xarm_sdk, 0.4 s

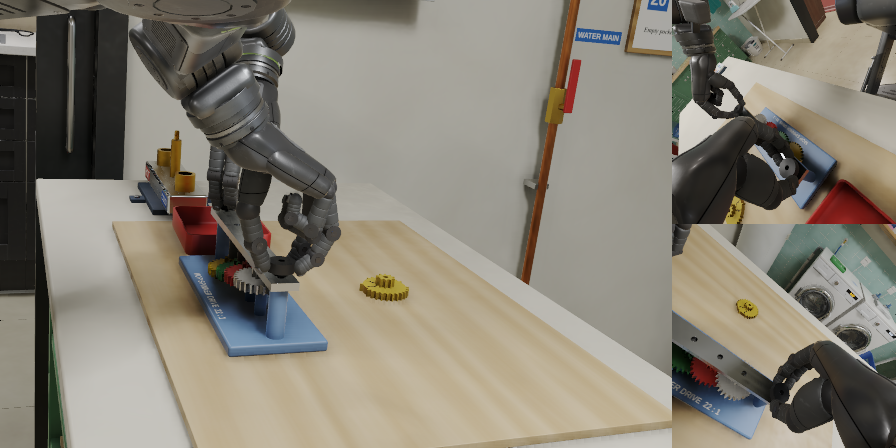R 437 -120 101, 0 0 -100, 100 3 0, 18, tips 15 30 124, 24 62 126, 6 64 125, -10 42 56, -22 42 51. L 441 104 101, 0 0 -100, 37 93 0, 19, tips 15 -30 124, 24 -64 125, 6 -63 125, -10 -43 56, -22 -42 51. Base. Camera 194 -827 355, 37 89 -28, 93 -36 10
right.set_servo_cartesian([437.3, -120.1, 100.8, 180.0, -0.2, 91.6])
right.set_gripper_position(155)
right.move_thumb(15.0, 30.5, 123.9)
right.move_index(24.0, 62.0, 125.6)
right.move_middle(6.0, 64.0, 125.3)
right.move_ring(-10.0, 42.3, 56.2)
right.move_little(-21.8, 42.0, 50.8)
left.set_servo_cartesian([440.7, 104.2, 101.1, 179.8, 0.0, 158.1])
left.set_gripper_position(165)
left.move_thumb(15.4, -30.3, 123.6)
left.move_index(23.6, -64.4, 125.1)
left.move_middle(6.2, -63.5, 124.6)
left.move_ring(-9.9, -42.8, 55.7)
left.move_little(-21.8, -42.2, 50.8)
base.move(0.0, 0.0, 0.0)

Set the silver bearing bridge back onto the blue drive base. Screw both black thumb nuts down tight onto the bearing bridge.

right.set_servo_cartesian([438.4, -119.5, 100.6, 179.7, 0.0, 39.6])
right.set_gripper_position(27)
right.move_thumb(17.1, 49.9, 117.4)
right.move_index(22.0, 51.2, 122.1)
right.move_middle(5.6, 53.4, 121.1)
right.move_ring(-10.4, 41.8, 56.8)
right.move_little(-21.3, 41.6, 51.0)
left.set_servo_cartesian([441.0, 104.0, 101.0, 180.0, -0.1, 106.2])
left.set_gripper_position(28)
left.move_thumb(15.8, -43.9, 119.8)
left.move_index(22.4, -56.1, 122.6)
left.move_middle(6.2, -57.3, 122.6)
left.move_ring(-10.0, -42.5, 55.8)
left.move_little(-21.3, -41.8, 51.2)
base.move(-0.1, 0.1, 0.0)
